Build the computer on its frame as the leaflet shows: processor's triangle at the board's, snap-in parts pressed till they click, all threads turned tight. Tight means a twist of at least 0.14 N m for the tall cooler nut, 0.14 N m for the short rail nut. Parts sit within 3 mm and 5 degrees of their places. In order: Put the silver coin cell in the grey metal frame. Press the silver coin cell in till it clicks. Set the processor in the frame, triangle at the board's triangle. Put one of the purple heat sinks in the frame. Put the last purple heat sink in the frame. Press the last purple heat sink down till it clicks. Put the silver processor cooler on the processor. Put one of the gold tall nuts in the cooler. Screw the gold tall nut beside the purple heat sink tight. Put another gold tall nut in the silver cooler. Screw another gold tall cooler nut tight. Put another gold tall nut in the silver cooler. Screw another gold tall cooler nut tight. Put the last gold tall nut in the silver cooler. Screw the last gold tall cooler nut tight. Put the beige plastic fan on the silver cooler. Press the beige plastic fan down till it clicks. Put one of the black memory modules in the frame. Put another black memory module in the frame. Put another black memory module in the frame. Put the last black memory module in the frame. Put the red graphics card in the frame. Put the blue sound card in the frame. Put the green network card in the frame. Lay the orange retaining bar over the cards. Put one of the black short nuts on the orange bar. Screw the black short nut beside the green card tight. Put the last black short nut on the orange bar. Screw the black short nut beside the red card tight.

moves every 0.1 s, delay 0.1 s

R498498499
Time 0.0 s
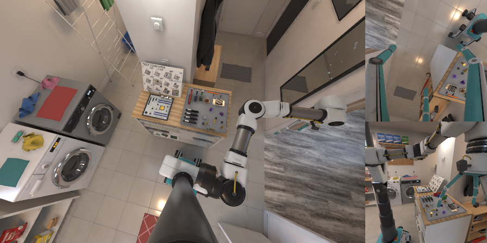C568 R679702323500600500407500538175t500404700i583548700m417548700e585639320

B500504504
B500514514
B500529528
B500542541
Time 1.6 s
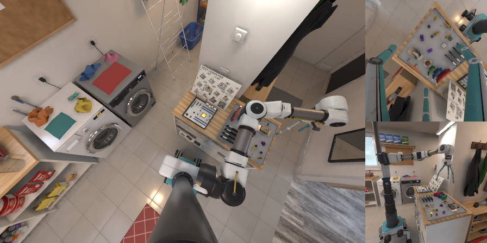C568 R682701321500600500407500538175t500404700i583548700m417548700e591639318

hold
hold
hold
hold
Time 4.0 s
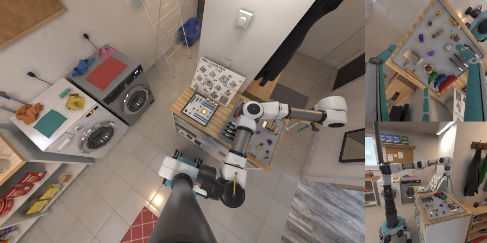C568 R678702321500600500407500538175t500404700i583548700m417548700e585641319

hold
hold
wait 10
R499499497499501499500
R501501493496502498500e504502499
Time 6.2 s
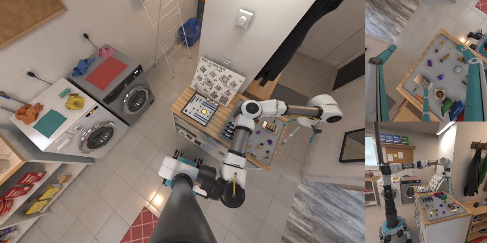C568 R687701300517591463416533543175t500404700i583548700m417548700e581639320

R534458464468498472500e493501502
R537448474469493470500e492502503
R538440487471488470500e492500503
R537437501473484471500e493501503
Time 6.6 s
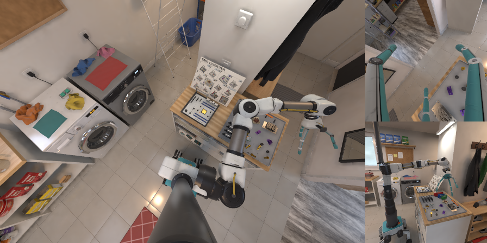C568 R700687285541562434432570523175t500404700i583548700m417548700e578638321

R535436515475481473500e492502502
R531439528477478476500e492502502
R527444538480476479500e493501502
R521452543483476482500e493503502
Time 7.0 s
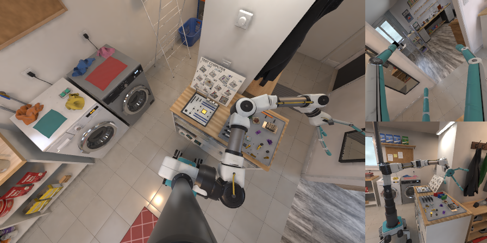C568 R716663288570523432458590486175t500404700i583548700m417548700e574637322

R516460545486477486500e496503502
R511469544488479490500e496504502
R507476539490482493500e497502501
R504482532492485495500e499503501
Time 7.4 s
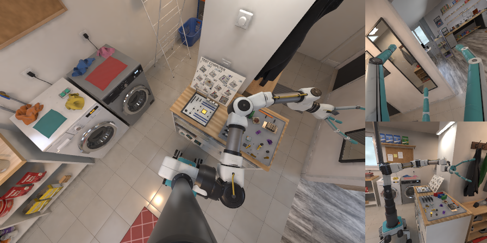C568 R724647305588498453481590461175t500404700i583548700m417548700e570637323

R502488523495489496500e501502500
R500493514497493498500e502502500
hold
hold
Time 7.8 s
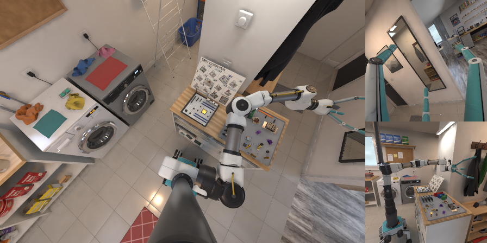C568 R727642315594490467492587452175t500404700i583548700m417548700e569637323

R498498499
hold
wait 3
R497497498
R496496498
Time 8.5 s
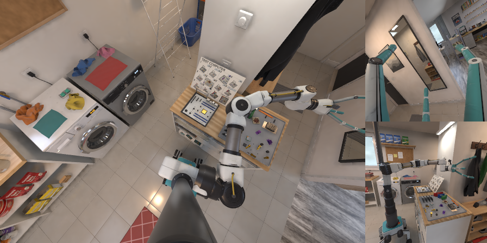C568 R727642316594490468492587452175t500404700i583548700m417548700e568637323

hold
hold
hold
R499499500
R501499508500496500500
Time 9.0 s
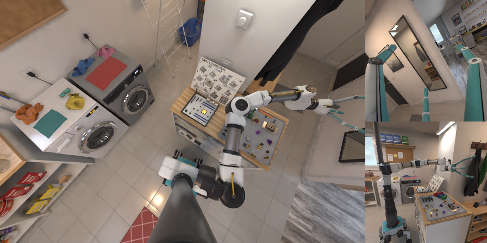C568 R726641315594490468492587452175t500404700i583548700m417548700e568636323

R504500519499491501500
R506502533499485502500
R507502542498481502500
R510499545496478502500
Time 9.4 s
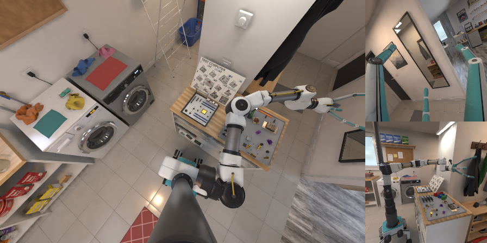C568 R728642322597491476496587451175t500404700i583548700m417548700e568636323

R513494543493478502500
R514491540491478502500
R513489538490478502500
R513488536488477501500
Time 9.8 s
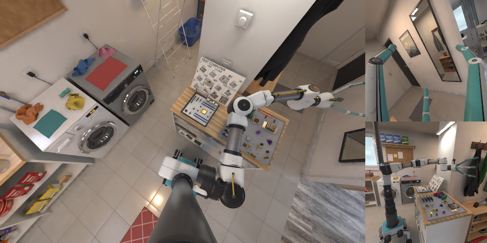C568 R733641339600493502507583445175t500404700i583548700m417548700e571635322

R513486535486477500500
R513485532483476499500e532496489
R512484530480474498500
R509485525477471497500
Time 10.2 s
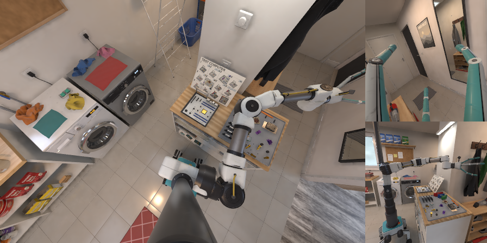C568 R738637354596497529522573436175t500404700i583548700m417548700e579632319

R506486520475469496500
R501489512474467495500
R495492505473465494500
R487497495474463494500e552487464
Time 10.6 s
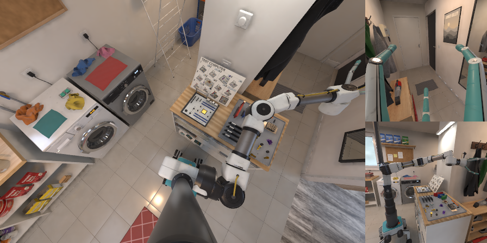C568 R740634364579507560549552430175t500404700i583548700m417548700e591631314

R479501486476462494500
R470504478479463495500
R464507475482464497500
R460508475485467499500
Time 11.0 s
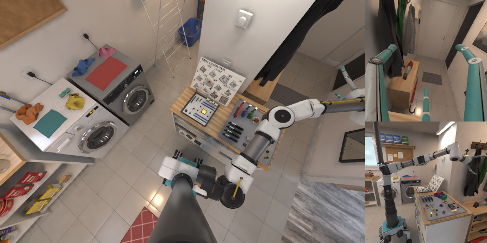C568 R732636363548525584579528446175t500404700i583548700m417548700e606626303

R460508477489471501500
R463505481492477502500
R469503486495482502500
R479501491497489502500
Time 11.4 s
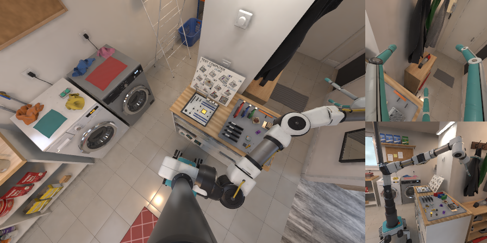C568 R717640356517539591594522473175t500404700i583548700m417548700e613622295

hold
hold
R498498499500499500500
R498498499
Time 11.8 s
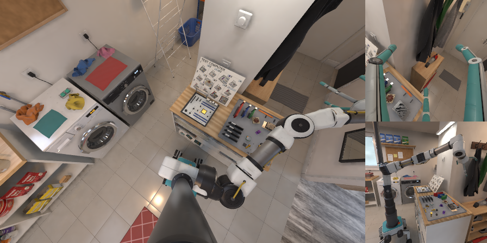C568 R712641354508541591595523481175t500404700i583548700m417548700e615622293

hold
hold
Re508511497
R498499499e510523500
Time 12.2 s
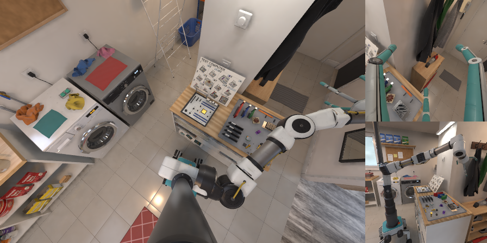C568 R712641354507541591596523482175t500404700i583548700m417548700e615622292

Re511534502
Re513537500
Re514539497
Re514539494
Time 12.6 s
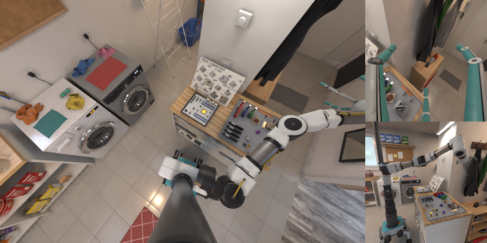C568 R712641354508542590596523481175t500404700i583548700m417548700e617631294

R498498499e517538490
Re518538487
hold
Re519536479
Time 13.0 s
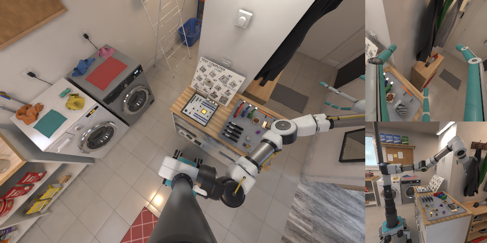C568 R712641354508542590596523481175t500404700i583548700m417548700e621644293

Re521538473
Re524539467
Re522531465
R497498499e522526462
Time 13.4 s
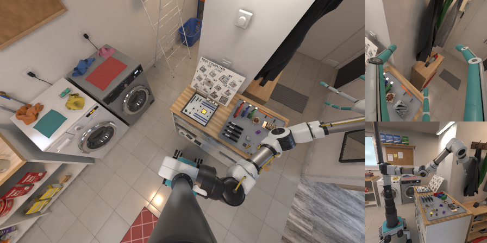C568 R712641354508542590596523481175t500404700i583548700m417548700e626657286

Re521521460
hold
hold
hold
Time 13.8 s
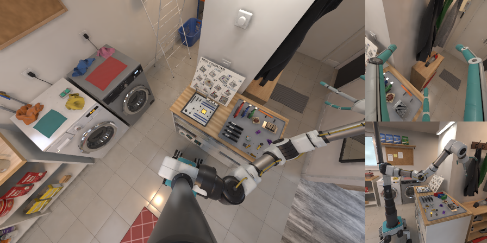C568 R712641354508542590595523481175t500404700i583548700m417548700e632665275

hold
hold
hold
hold
R496496499500499498500
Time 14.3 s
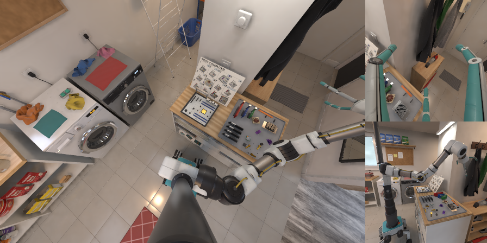C568 R712641354507541591596523482175t500404700i583548700m417548700e632665275

R494491500499498495500e504495493
R491484500498497491500e505493492
R487478501497495487500e506490491
R483472502497493483500e506488491
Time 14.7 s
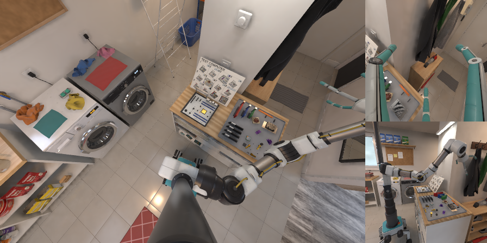C568 R710638355508542590597516484175t500404700i583548700m417548700e633665273

R478468503496491479500e507485491
R474465504495489476500e507483489
R468466505493487473500e507483488
R464468507491485470500e508481485
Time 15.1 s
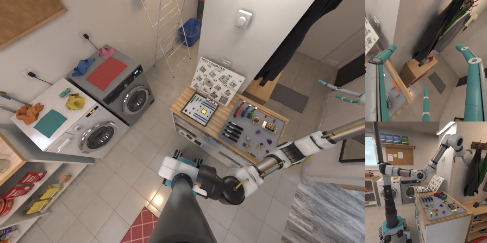C568 R703628356509545589599490495175t500404700i583548700m417548700e635661271

R459473508489483468500e508481484
R456479509487481467500e507481483
R453488509486479467500e507482484
R452499509484477467500e507483483
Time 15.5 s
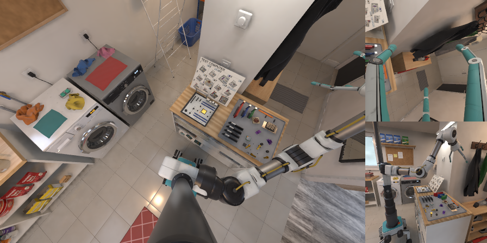C568 R690620359511554583587454518175t500404700i583548700m417548700e637655266

R452511508482476468500e508483480
R454523505479475469500e508484478
R456534501477473471500
R459545496476472474500
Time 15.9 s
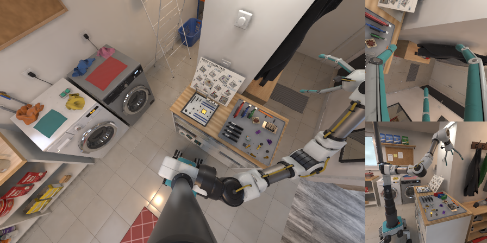C568 R674626361513568572554434553175t500404700i583548700m417548700e640649259

R463554492475472478500
R468562487474473482500
R472566480474473485500
R475568474474474488500
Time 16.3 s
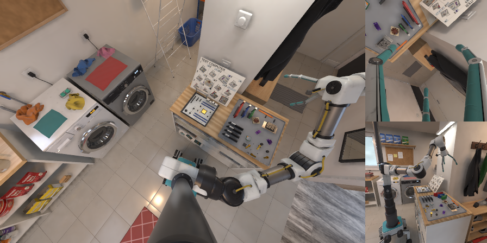C568 R662646357512584553514446583175t500404700i583548700m417548700e641651257

R477568468475475492500e510486460
R479567465476476495500
R482564460477478498500
R483562459479480500500
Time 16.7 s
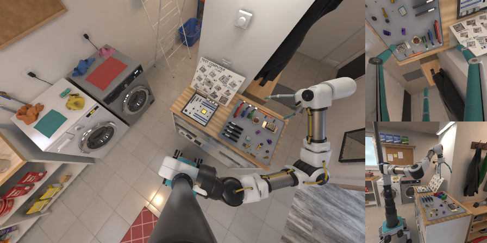C568 R655671345509595529482473595175t500404700i583548700m417548700e643651248

R485553464482483502500
R486544466484485503500
R487535469487488503500
R489528473489490503500
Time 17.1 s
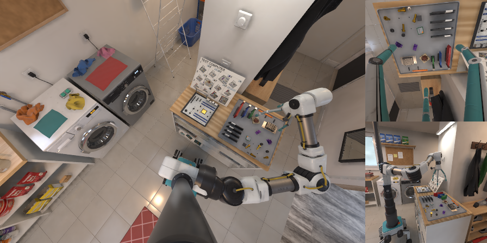C568 R649691331503600509463493592175t500404700i583548700m417548700e644654241

R491520481492493502500
R493512487495495502500
Re502480489
hold
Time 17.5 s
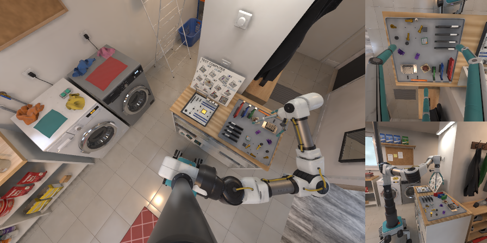C568 R646698324500600500455500589175t500404700i583548700m417548700e644656238

R499498499
hold
hold
hold
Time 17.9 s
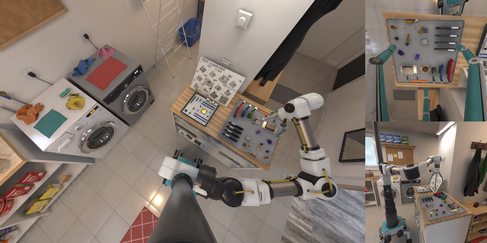C568 R646698324500600500455500589175t500404700i583548700m417548700e644650236

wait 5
R499499500
hold
hold
hold
R495506491t500502500i498499500m502499500
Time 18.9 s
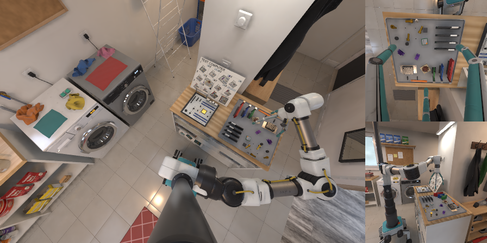C568 R647698324500600500455500589175t500404700i583548700m417548700e644650236

R492515481t500508500i493496500m507496500
R488526469t500512500i490494500m510494500
R486533461500501500500t500511500i490494500m510494500
R483539455t500511500i490495500m510495500
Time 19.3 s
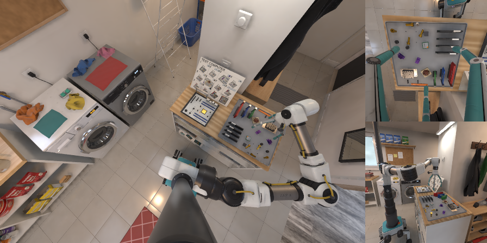C568 R644704317500600500455500589157t500415700i574542700m426542700e645652229

R482543451500501500500t500511500i490495500m510495500
R481544449t500511500i491494500m509495500
R481545448t500511500i491494500m509494500
R481545449t500511500i490494500m509494500
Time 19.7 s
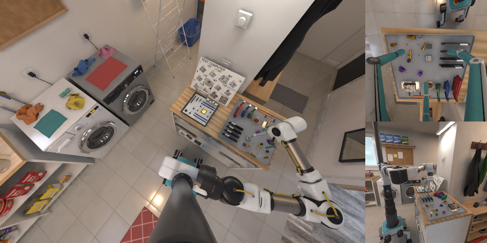C568 R639719301501600500456500590128t500430700i561535700m439536700e643653212

R481545449t500511500i490495500m510494500
R482544450500501500500t500511500i490495500m510494500
R482543452t500511500i490494500m510494500
R485540459t500505500i494496500e485492467
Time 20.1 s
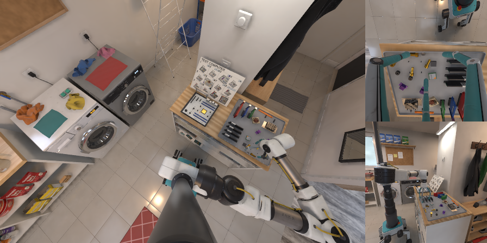C568 R632736283501600500456500590097t500445700i548528700m452528700e637650194

R487537467t500520497i475485496m525486496
R492531480t500502500i498499500m502499500
R495526489
R498516496t500492501
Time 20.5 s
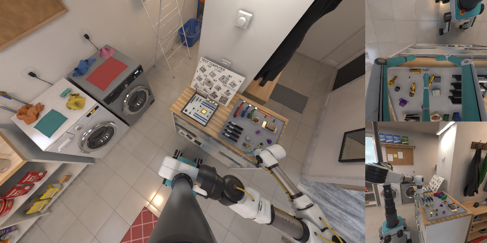C568 R629749273500600500456500590071t500456699i535520699m464520699e633648186

hold
hold
R498499500
hold
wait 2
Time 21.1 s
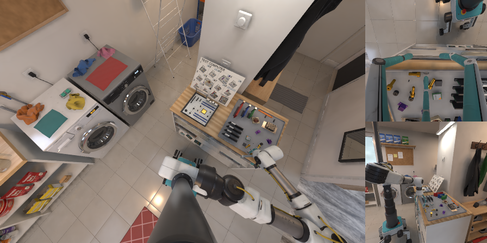C568 R629752273500600500456500590084t500451699i542524700m458524700e633649186

R498504499
R498509500
R499512500
R499510500
